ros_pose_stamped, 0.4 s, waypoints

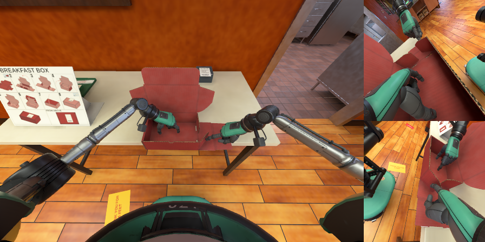R 369 -215 838, -13 -17 -98, 36 91 -21, 0, tips 26 84 88, 27 142 98, 5 41 64, -10 38 59, -21 38 54. L 453 66 816, 1 0 -100, -7 100 0, 54, tips 15 0 125, 15 -94 125, 6 -44 74, -10 -41 66, -21 -39 60. Base. Head 0 48. Camera 106 -1 1349, 62 0 -79, 0 -100 0
right_pose: {position: {x: 0.3689, y: -0.2149, z: 0.8384}, orientation: {x: -0.187, y: -0.976, z: 0.098, w: 0.045}}
right_gripper: {position: 0.0000}
right_thumb: {thumb_x: 0.0262, thumb_y: 0.0837, thumb_z: 0.0877}
right_index: {index_x: 0.0274, index_y: 0.1425, index_z: 0.0976}
right_middle: {middle_x: 0.0052, middle_y: 0.0407, middle_z: 0.0639}
right_ring: {ring_x: -0.0095, ring_y: 0.0376, ring_z: 0.0586}
right_little: {little_x: -0.0208, little_y: 0.0377, little_z: 0.0544}
left_pose: {position: {x: 0.4527, y: 0.0660, z: 0.8162}, orientation: {x: -0.037, y: 0.999, z: 0.000, w: 0.003}}
left_gripper: {position: 0.0541}
left_thumb: {thumb_x: 0.0150, thumb_y: 0.0003, thumb_z: 0.1246}
left_index: {index_x: 0.0152, index_y: -0.0940, index_z: 0.1252}
left_middle: {middle_x: 0.0063, middle_y: -0.0435, middle_z: 0.0743}
left_ring: {ring_x: -0.0097, ring_y: -0.0405, ring_z: 0.0657}
left_little: {little_x: -0.0213, little_y: -0.0393, little_z: 0.0597}
base: {forward: 0.0000, left: 0.0000, turn_left: 0.000}
head: {pan: 0.001, tilt: 0.836}

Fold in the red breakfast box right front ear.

right_pose: {position: {x: 0.4158, y: -0.1831, z: 0.8454}, orientation: {x: -0.055, y: -0.986, z: 0.154, w: -0.024}}
right_thumb: {thumb_x: 0.0262, thumb_y: 0.0838, thumb_z: 0.0875}
right_index: {index_x: 0.0241, index_y: 0.1429, index_z: 0.0982}
right_middle: {middle_x: 0.0053, middle_y: 0.0400, middle_z: 0.0645}
right_ring: {ring_x: -0.0097, ring_y: 0.0377, ring_z: 0.0582}
right_little: {little_x: -0.0211, little_y: 0.0385, little_z: 0.0555}
left_pose: {position: {x: 0.4488, y: 0.0686, z: 0.8012}, orientation: {x: -0.037, y: 0.999, z: -0.017, w: 0.001}}
left_gripper: {position: 0.0540}
left_thumb: {thumb_x: 0.0230, thumb_y: -0.0007, thumb_z: 0.1256}
left_index: {index_x: 0.0152, index_y: -0.0960, index_z: 0.1261}
left_middle: {middle_x: 0.0063, middle_y: -0.0435, middle_z: 0.0745}
left_ring: {ring_x: -0.0098, ring_y: -0.0405, ring_z: 0.0658}
left_little: {little_x: -0.0208, little_y: -0.0394, little_z: 0.0592}
base: {forward: 0.0000, left: 0.0000, turn_left: -0.001}
